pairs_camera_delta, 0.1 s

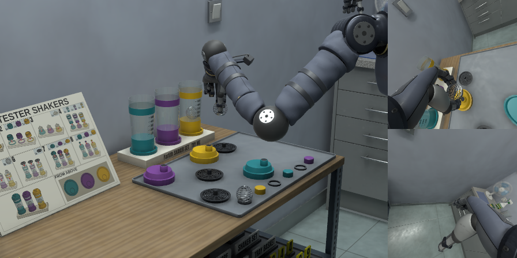R 568 -417 2185, 0 95 31, -22 -31 93, 96, tips 15 -12 123, 21 106 124, 4 106 125, -13 107 122, -28 104 102. L 84 -72 1954, 1 95 31, -7 31 -95, 40, tips 15 -19 124, 24 -74 125, 7 -75 125, -10 -42 56, -22 -42 51. Base. Camera 738, 0 -95 -31

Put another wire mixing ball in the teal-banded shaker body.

R: position x=+0 y=+0 z=+0 | L: position x=-51 y=-29 z=+13 rotation rx=+0.3 ry=-10.5 rz=-2.9 grip=-15 thumb thumb_x=+1 thumb_y=-14 thumb_z=-3 index index_x=-1 index_y=+7 index_z=-1 middle middle_x=+0 middle_y=+7 middle_z=-2 ring ring_x=+0 ring_y=+0 ring_z=+0 little little_x=+1 little_y=+0 little_z=+1 | base forward=+0 left=+0 turn_left=+0.0
